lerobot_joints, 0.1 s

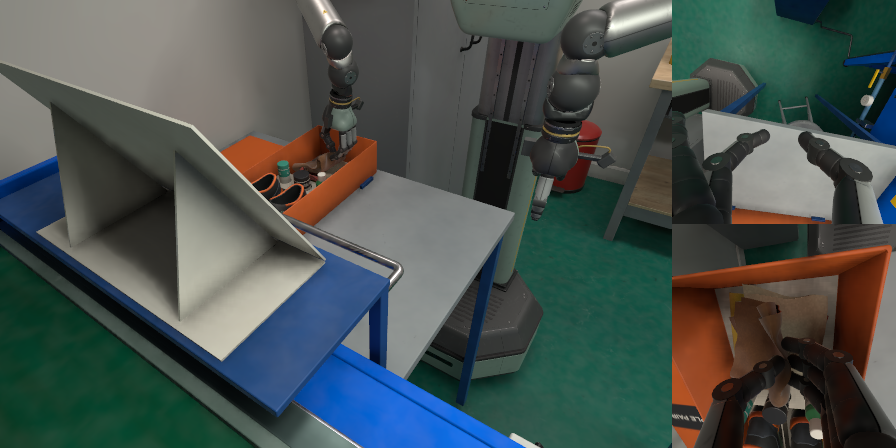R joints 95 53 -128 121 -67 -19 66, 385 -322 96, 0 -16 -99, 0 99 -16, 1, tips 0 -8 143, 23 6 145, 0 11 146, -23 6 145. L joints 98 48 -112 111 -73 0 -19, 482 244 185, 0 -1 -100, 99 14 0, 32, tips 0 26 145, 23 -103 129, 0 -24 147, -23 -103 129. Torso joints 886. Base. Camera 1274 372 711, -62 -49 -61, -59 80 -5
{"right_j1.pos": 94.7, "right_j2.pos": 53.1, "right_j3.pos": -127.8, "right_j4.pos": 121.2, "right_j5.pos": -67.2, "right_j6.pos": -18.7, "right_j7.pos": 65.5, "right_grip.pos": 1, "right_thumb_x.pos": 0.0, "right_thumb_y.pos": -8.0, "right_thumb_z.pos": 143.0, "right_index_x.pos": 23.0, "right_index_y.pos": 6.5, "right_index_z.pos": 144.9, "right_middle_x.pos": 0.0, "right_middle_y.pos": 10.7, "right_middle_z.pos": 146.4, "right_ring_x.pos": -23.0, "right_ring_y.pos": 6.0, "right_ring_z.pos": 145.3, "left_j1.pos": 98.5, "left_j2.pos": 47.5, "left_j3.pos": -111.8, "left_j4.pos": 111.2, "left_j5.pos": -72.8, "left_j6.pos": -0.2, "left_j7.pos": -19.2, "left_grip.pos": 25, "left_thumb_x.pos": 0.0, "left_thumb_y.pos": 25.7, "left_thumb_z.pos": 145.0, "left_index_x.pos": 23.0, "left_index_y.pos": -102.7, "left_index_z.pos": 128.8, "left_middle_x.pos": 0.0, "left_middle_y.pos": -24.0, "left_middle_z.pos": 146.6, "left_ring_x.pos": -23.0, "left_ring_y.pos": -102.7, "left_ring_z.pos": 129.2, "t1.pos": 886.0, "forward.pos": 0.0, "left.pos": 0.0, "turn_left.pos": 0.0}

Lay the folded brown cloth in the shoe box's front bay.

{"right_j1.pos": 92.1, "right_j2.pos": 55.8, "right_j3.pos": -125.3, "right_j4.pos": 120.5, "right_j5.pos": -64.8, "right_j6.pos": -18.4, "right_j7.pos": 61.6, "right_grip.pos": 0, "right_thumb_x.pos": 0.0, "right_thumb_y.pos": -3.6, "right_thumb_z.pos": 140.9, "right_index_x.pos": 23.0, "right_index_y.pos": 5.6, "right_index_z.pos": 144.6, "right_middle_x.pos": 0.0, "right_middle_y.pos": 5.7, "right_middle_z.pos": 144.3, "right_ring_x.pos": -23.0, "right_ring_y.pos": 5.7, "right_ring_z.pos": 144.8, "left_j1.pos": 98.6, "left_j2.pos": 47.7, "left_j3.pos": -111.3, "left_j4.pos": 111.3, "left_j5.pos": -73.3, "left_j6.pos": 0.0, "left_j7.pos": -19.1, "left_grip.pos": 26, "left_thumb_x.pos": 0.0, "left_thumb_y.pos": 25.9, "left_thumb_z.pos": 145.0, "left_index_x.pos": 23.0, "left_index_y.pos": -102.8, "left_index_z.pos": 128.8, "left_middle_x.pos": 0.0, "left_middle_y.pos": -24.0, "left_middle_z.pos": 146.5, "left_ring_x.pos": -23.0, "left_ring_y.pos": -101.9, "left_ring_z.pos": 129.4, "t1.pos": 882.8, "forward.pos": 0.0, "left.pos": -0.1, "turn_left.pos": 0.0}
